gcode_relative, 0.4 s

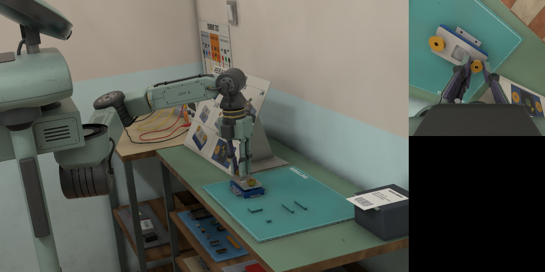R 655 136 59, 0 0 -100, -54 84 0, 24. Camera 111 -1446 638, 26 92 -27, 95 -30 -11

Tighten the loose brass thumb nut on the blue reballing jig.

G91 G1 X-0.3 Y1.1 Z-0.2 A-0.1 B0.5 C-38.9 S39.4
